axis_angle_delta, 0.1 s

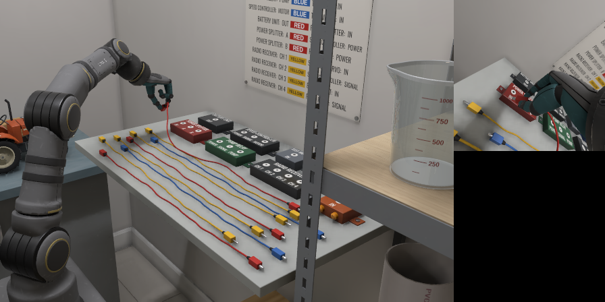R 519 284 98, 21 7 -98, 98 -6 21, 2, tips 15 29 104, 13 49 105, 6 37 54. Base. Camera -134 -864 511, 56 73 -39, 80 -61 0

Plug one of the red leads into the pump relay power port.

position: 0.2 -0.4 0.0; rotation: -0.99 0.03 0.11 2.2; gripper: 0.0; thumb: 0.0 0.6 -0.2; index: 0.1 -0.6 -0.2; middle: 0.0 0.0 0.0
base: 0.0 0.0 0.0
